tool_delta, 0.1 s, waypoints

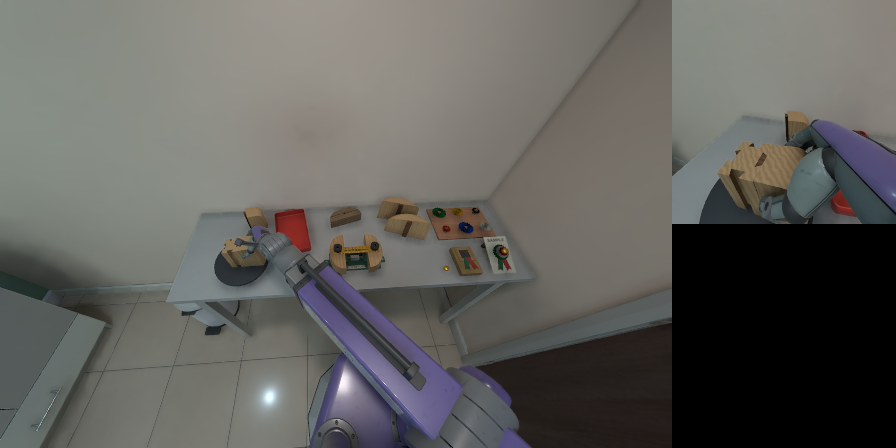R -307 664 421, -64 77 -6, -8 2 100, 54, tips 17 10 123, 22 79 123, 5 79 123, -13 79 120, -28 76 107. Base. Camera 789, 0 79 61, 100 0 0

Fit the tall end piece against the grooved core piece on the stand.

R517499464500500500519t499492499i500513499m500513500r500513500l501516496 B500500500
